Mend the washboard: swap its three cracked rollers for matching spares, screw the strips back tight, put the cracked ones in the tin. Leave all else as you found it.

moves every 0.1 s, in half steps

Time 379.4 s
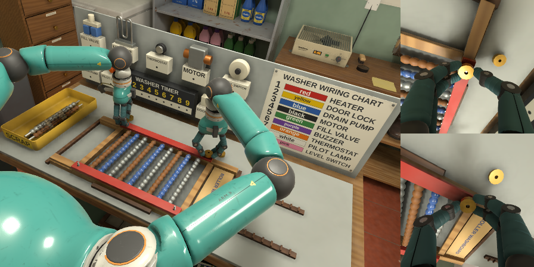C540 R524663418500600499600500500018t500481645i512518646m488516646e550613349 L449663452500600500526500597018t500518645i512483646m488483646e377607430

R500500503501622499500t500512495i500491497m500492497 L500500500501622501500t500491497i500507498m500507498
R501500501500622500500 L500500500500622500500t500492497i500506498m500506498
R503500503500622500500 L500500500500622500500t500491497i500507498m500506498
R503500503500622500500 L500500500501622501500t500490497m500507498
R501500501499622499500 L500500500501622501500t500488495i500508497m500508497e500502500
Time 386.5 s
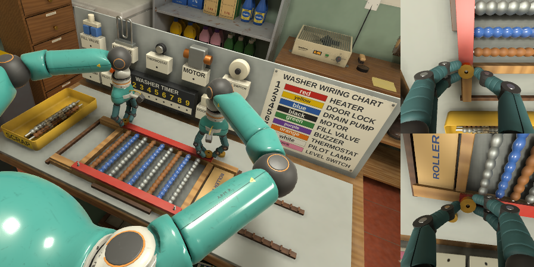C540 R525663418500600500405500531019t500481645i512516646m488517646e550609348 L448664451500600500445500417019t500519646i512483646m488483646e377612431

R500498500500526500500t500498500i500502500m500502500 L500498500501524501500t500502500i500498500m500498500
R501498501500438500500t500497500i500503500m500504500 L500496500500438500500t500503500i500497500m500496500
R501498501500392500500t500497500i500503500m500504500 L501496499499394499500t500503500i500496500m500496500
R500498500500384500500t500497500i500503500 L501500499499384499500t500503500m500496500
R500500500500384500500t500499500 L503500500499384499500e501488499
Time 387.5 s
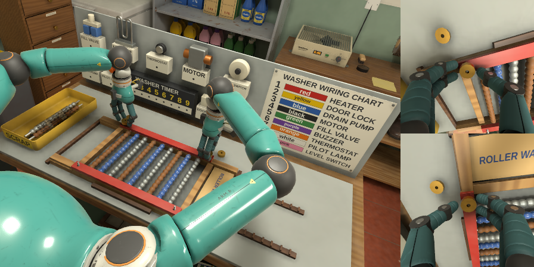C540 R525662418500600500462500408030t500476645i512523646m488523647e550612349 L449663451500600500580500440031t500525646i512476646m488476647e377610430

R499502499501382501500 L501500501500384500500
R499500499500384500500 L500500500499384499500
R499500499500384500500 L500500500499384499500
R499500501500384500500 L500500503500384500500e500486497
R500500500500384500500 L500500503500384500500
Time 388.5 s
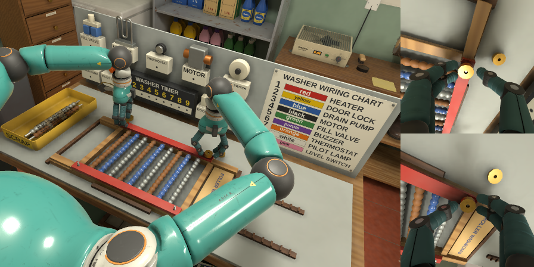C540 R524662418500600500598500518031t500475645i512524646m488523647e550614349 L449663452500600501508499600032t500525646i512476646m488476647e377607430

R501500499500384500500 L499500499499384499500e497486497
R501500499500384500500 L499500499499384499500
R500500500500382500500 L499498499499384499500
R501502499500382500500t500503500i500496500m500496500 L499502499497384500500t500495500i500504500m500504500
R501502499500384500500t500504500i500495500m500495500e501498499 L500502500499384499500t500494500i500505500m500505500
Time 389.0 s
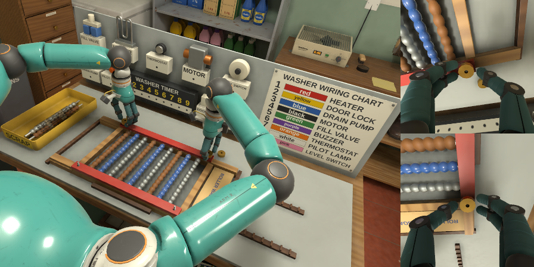C540 R524662418500600500531500595030t500476645i512523646m488523647e550615349 L448663451500600500417500555030t500524646i512477646m488477647e377604429

R503502500499392501500m500495500 L500504500500390500500m500505500
R500502500500432500500t500504500i500495500m500495500 L499502499500430500500t500495500i500505500m500505500
R499500501500474500500t500504500i500495500m500496500 Lt500498500i500501500m500502500
Rt500499500i500499500m500499500 L500500500t500494498i500503499m500503499
Rt500504499i500497499m500497499 Lt500489496i500506498m500506498
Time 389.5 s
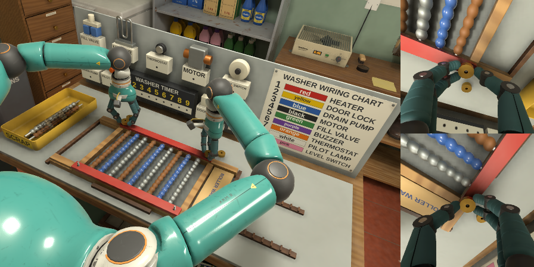C540 R524663418500600500480500598021t500480645i512518647m488517647e550615349 L448664451500600500400500506021t500519646i512481647m488482647e377603429

R500500500500508500500t500509497i500494498m500494498 L500500500500508500500t500486494i500509496m500509496
R500500500500550500500t500513495i500491496m500491496 L500500500500548500500i500509497
R500500500500594500500i500492497 L501500501500594500500t500487495i500510497m500510497e504502502
R500500500500616500500t500512496i500491497m500491497 L503498500501616501500i500511497m500509498
R499498501501620499500 L501498499501620501500t500491497i500508498m500506499
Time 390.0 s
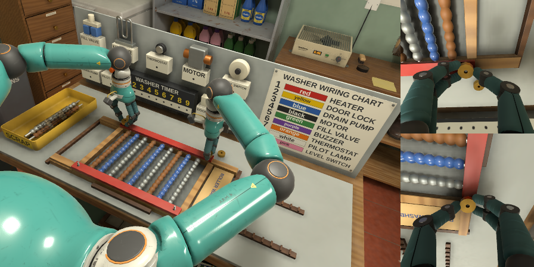C540 R524663418500600499525501597017t500481645i512516646m488516646e550615349 L448664452500600500413500549018t500518645i512481646m488483646e377604429

R499498501501620499500 L501500499501620501500
R499498501500620500500 L500500500501622501500m500506498
R499500501500622500500e499492501 L500500500501622501500t500488495i500509497m500507497
R500500503500622500500 L500500500501620501500t500487495i500510497m500508497
R500500503501620499500 L499500499501620501500t500486495
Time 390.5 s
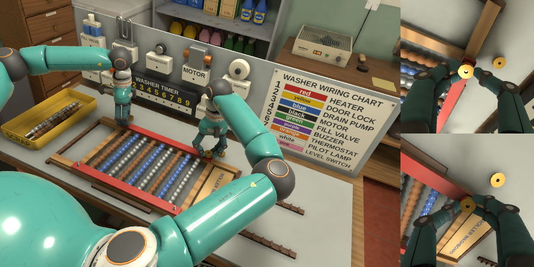C540 R524663418500600500600500510017t500481645i512516646m488516646e550614349 L449664452500600500516500599018t500518645i512482646m488483646e378607430

R500500503499620499500 L500500500501620501500e500502500
R500500503499622499500 L499500501501620501500
R501500501500622500500 L497500500501620501500
R501500501501620499500 L497500500501622501500
R501500501500620497500 L499500501501622501500
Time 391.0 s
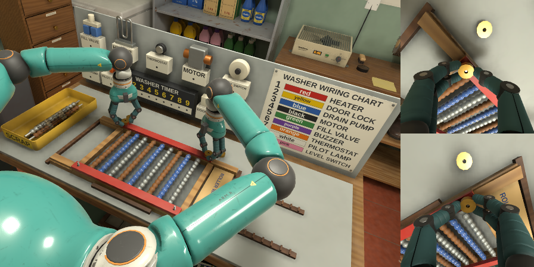C540 R524663418500600500553500415017t500482645i512516646m488516646e550613349 L449664451500600500596500529018t500518646i512482646m488483646e378609430

R501500501499620499500e499488499 L497500503501620501500
R501500501500620500500 L497498503500620500500
R501500501500622500500 L497500503500620500500
R503500500500622500500 L497500503501620501500e497500500
R503500500500620500500 L497498503503620500500
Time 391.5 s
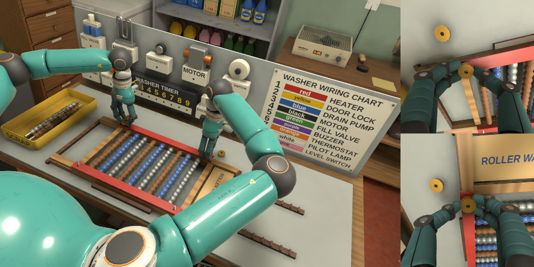C540 R525663418500600500448500415017t500482645i512517646m488516646e550611349 L449664451500600500569500428018t500518646i512482646m488483646e378611431

R501500499499620499500 L497498503501620499500
R501500499499620499500 L498500504500620500500
R500500500500622500500 L500500503501620501500
R500500500500622500500e499486499 L500498503503620500500
R500500500500620500500t500509497i500493498m500493498 L500498503501622499500t500490496i500508497m500506498
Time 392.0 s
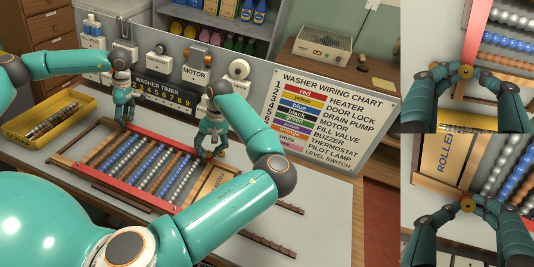C540 R525663418500600500400500509017t500482645i512516646m488516646e550610348 L448664451500600500467500406018t500518646i512482646m488483646e377612431

R500498500500620500500t500503499i500498499m500498499 L500500503500622500500t500497499i500503499m500502499e500500500
R500498500500604500500t500499500i500501500m500501500 L501498501501604501500t500501500i500499500m500499500
R500498500500524500500t500498500i500502500m500502500 L501496501500522500500t500502500i500498500m500498500
R500496500500434500500t500497500i500503500m500503500 L500496500500434500500t500503500i500497500m500496500
R501498501500388500500t500496500i500504500m500504500 L500498500500390500500t500503500i500496500m500495500
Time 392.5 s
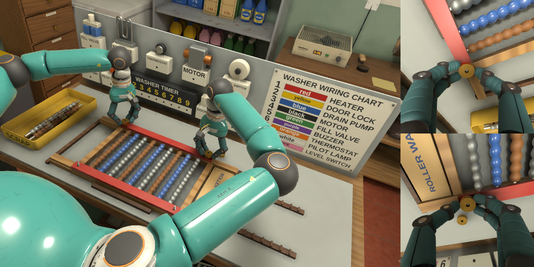C540 R525662418500600500412500548023t500479645i512519647m488518647e550609348 L448663451500600500431500428024t500521646i512480647m488481646e377612431

R501500501500380500500t500495500i500505500m500506500 L501500499500380500500t500505499
R500500500500380500500t500497500 L501500499499380499500t500503499m500497500
R499500501500380500500m500503500 L501500499499378499500e499490499
R499500501500380500500 L500500500500378500500
R500500500500380500500 L501498501500380500500m500499500
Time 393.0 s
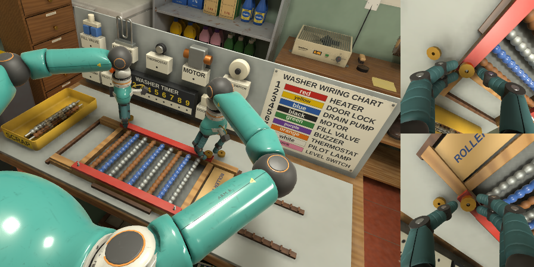C540 R525662418500600500418500443032t500475645i512524647m488524647e550611349 L449663451500600500534500406031t500525645i512477647m488477646e377611431

R500500500500378500500 L501500501499380499500
R499500501500378500500 L501500501499380499500
R499500501500380500500 L501500501500380500500
R497500500499380501500 L501500501500378500500e497488497
R499500499499380501500 L500500500499378499500
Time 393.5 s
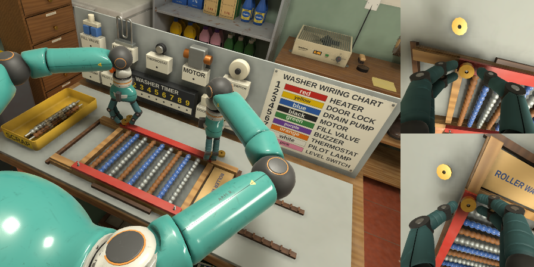C540 R524662418500600500514500401032t500475645i512524647m488524647e550613349 L449663451500600500599500488032t500525645i512477647m488476646e378609430

R499500499500378500500e500498500 L499500501499380499500
R500500500501378501500 L499500501500380500500
R500500500501380501500 L499500501500378500500
R500500500500380500500 L500500500499380499500
R499500499500380500500 L500500500499380499500
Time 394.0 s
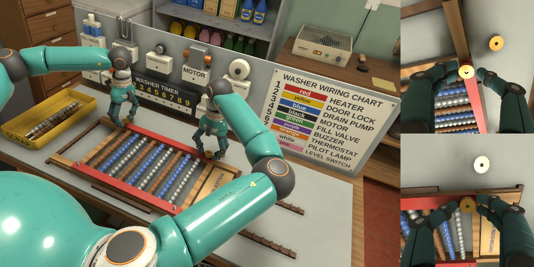C540 R524662418500600500595500468032t500475645i512524647m488524647e550614349 L449663452500600500555500584032t500525645i512477647m488476646e377608430

R499500499500380500500 L499500501500380500500e500486497
R500500497500380500500 L499500501500380500500
R501500499500380500500 L500498500499380499500
R501500499499380501500 L499500499499380499500
R500500500499378501500 L499500499499378499500
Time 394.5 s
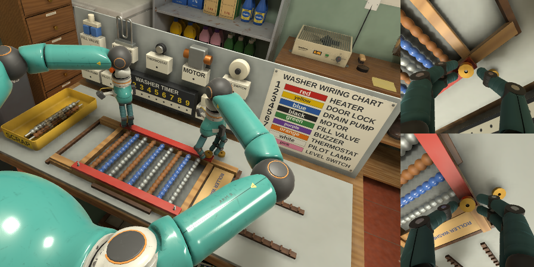C540 R524662418500600500571500571032t500475645i512524647m488524647e550615349 L449663452500600500450500587032t500525645i512477647m488476646e377605430

R501500499500378500500t500504500i500496500m500496500 L499500499499378499500t500497500i500504500m500503500
R501502499501380501500t500505500i500495500m500495500e501496499 L500502500499380499500t500496500i500505500m500504500e499484499
R503504500501388501500t500505500i500495500m500495500 L500504500499388499500t500496500i500505500
R501502501500428500500t500505500i500495500m500495500 L499502499499428501500t500496500i500505500m500504500
Rt500502500i500498500m500498500 Lt500496501i500505500m500504501
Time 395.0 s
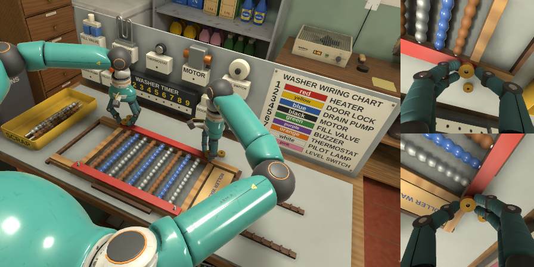C540 R525663418500600500485500599023t500480646i512519647m488519647e551615349 L448664451500600500401500511024t500521645i512481647m488480646e377603429

R500500500500496500500t500504499i500497499m500497499 L500500500500496500500t500496501i500501500m500504501
R500500500t500508497i500495498m500495498 Lt500498500i500503499m500501500
Rt500510496i500494498m500494498 Lt500494497i500507498m500504498
R500500500500508500500t500510496i500493498m500494498 L500502500500508500500t500491496i500510497m500506497
R499500501500544500500t500511495i500492497m500493497 L500502500500544500500t500490495i500510496m500507497
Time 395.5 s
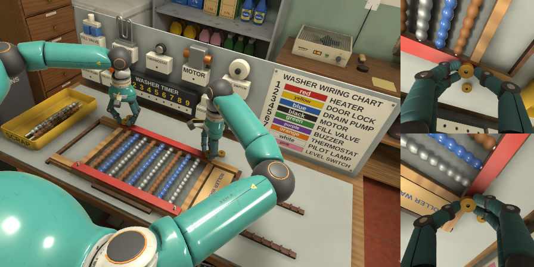C540 R525663417500600500482500598018t500482645i512517646m488517646e551615349 L448664451500600500400500508019t500519645i512482647m488483646e377603429

R499500501500584500500 L501500501500584500500t500490496
R499498501500604500500t500512496i500491497m500492498 L500500503500602500500t500489496i500511497m500507498
R499498501500608500500t500514495i500490497m500492498 L501500501501606501500i500511497
R499498501500608500500t500516494i500489496m500490497 L500500500501608501500
R499498501499610499500 L500500500500608500500
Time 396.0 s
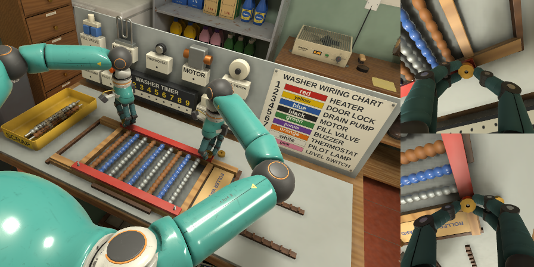C540 R524663417500600500557500582017t500482645i512516646m488516646e551615349 L449664452500600500435500576019t500519645i512482647m488483646e377605430

R500498503499610499500 L500500500500606500500
R500498503501608499500e499488501 L500500500501606501500
R500498503501608499500 L500500500501608501500e500502500
R500498503500610500500 L500500500501608501500t500488495i500511496m500507497
R500498503500610500500 L500500500501606499500t500486495i500512496m500508497
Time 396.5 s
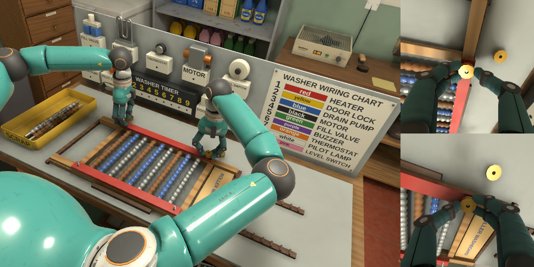C540 R524663418500600500600500496017t500482645i512516646m488516646e550614349 L449664452500600500527500596019t500519645i512483647m488484646e378607430

R503498503500610500500 L500500500500606500500t500484494i500514495m500510497
R503498503501608499500 L499500501501608501500t500488496i500510496m500506498
R503498503501608499500 L500500500501608501500i500511496
R501498501499610499500 L500500500500608500500t500486495i500512496m500508498e500500500
R503498500500610500500 L499500501500608500500t500484494i500513495m500509497
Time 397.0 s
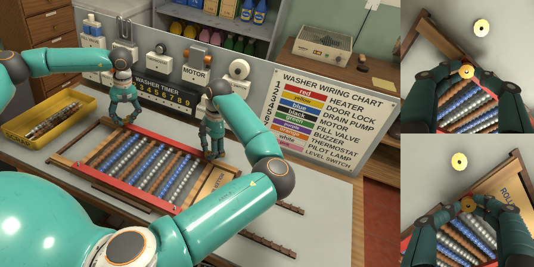C540 R524663418500600500542500409017t500482645i512517646m488516646e550613349 L449664451500600500598501521018t500519645i512483647m488484646e378609430

R503498500500608500500 L499500501501606499500t500488496i500510497m500506498
R503498500500608500500 L499500501501606499500t500487495i500512496m500507497
R503498500499610499500e499488499 L499500501501606501500t500485494i500513495m500508497
R503498500499610499500 L499500501501608501500t500483493i500514495m500509497
R501498499500610500500 L499500501500608500500
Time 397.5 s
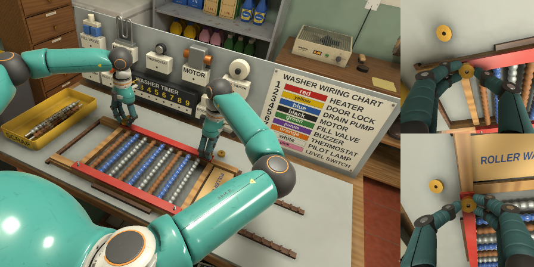C540 R525663418500600500446500416017t500483645i512517646m488516646e550611349 L449664451500600500572500430018t500519645i512483647m488484646e378610431

R501498499500608500500 L499500501500608500500
R501498499500608500500 L499500501503606500500
R501498499499606499500 L499500501503604500500
R501498499499594499500 L499498501500592500500
R499498499500580500500 L500500500500580500500e500496500
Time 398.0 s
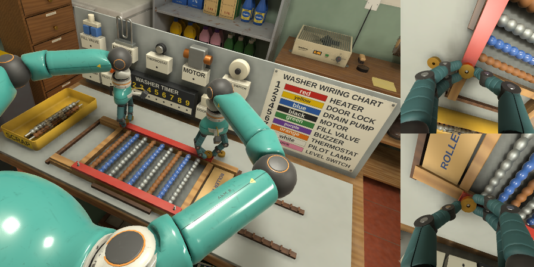C540 R525663418500600500400500495017t500483645i512517646m488516646e550611349 L449664451500600500486500401018t500519645i512483647m488484646e377612431

R499498499500574500500e500490497 L500500500500574500500
R499498499500572500500 L499498501500572500500
R500498500500570500500 L499498501500572500500t500489496i500510497m500505499
R500498500500566500500 L500500500503566500500t500488495i500511496m500505498
R500498500500542500500 L500500500501542501500t500486495i500513496m500506498
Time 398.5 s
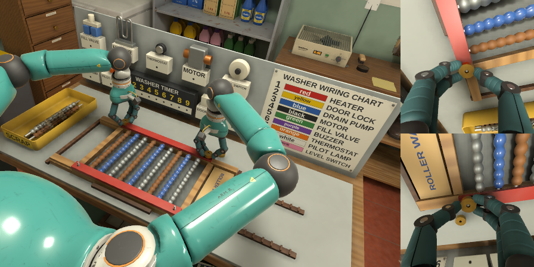C540 R525663418499600500417500556017t500483645i512517646m488516646e550609348 L448664451500600500429500430017t500518645i512483647m488485646e377612431

R499498501500516500500 L500500500500516500500t500485494i500514495m500507497
R499498501500504500500 Lt500484494i500515495m500508497
hold
hold
L500500500500518500500
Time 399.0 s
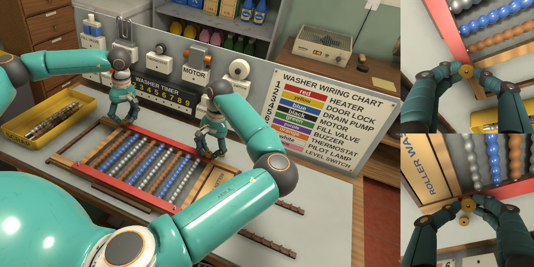C540 R525663418500600500421500562017t500483645i512516646m488516646e550609348 L448664451500600500424500434016t500518645i512483647m488485646e377612431

L500500500500538500500
L500500500500546500500
L500500500500542500500
L500498500500526500500
hold
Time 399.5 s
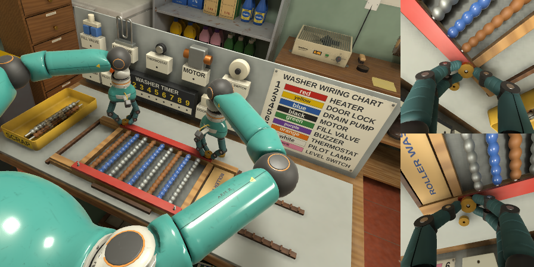C540 R525663418500600500421500562017t500483645i512516646m488516646e550609348 L448664451500600500408500462016t500517645i512483647m488485646e377613431

hold
L501500499500502500500
hold
Rt500508497i500495498m500494498 L501498499t500492497i500508497m500504498
Rt500501500i500500501m500499500 Lt500499500i500500501m500500501
R499496501t500499500i500502500m500502500 Lt500501500i500499500m500498500
Rt500498500i500503500m500503500 L501498499t500502500i500497500m500497500
R501490501500490500500t500497499i500504499m500504499 L500488503500488500500t500503499i500496499m500496499
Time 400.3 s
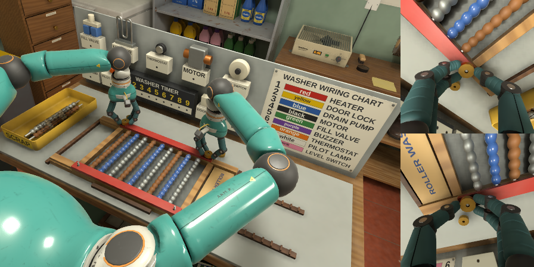C540 R525663418499600500422500562022t500480646i512519647m488518646e550609348 L448664451500600500407500463021t500520646i512481648m488483646e377613431

R504474502500470500500t500494500i500507500m500507500 L500468508500464500500t500508500i500492500m500492500
R511466509500446500500t500493500 L500460524500436500500t500508500i500494499m500492500
R522470518500426500500t500496500m500505500 L500470543500414500500t500505500
R530482527500414500500t500498500m500503500 L502486557499400501500t500501500
R534492532500410500500 L505500565500394500500
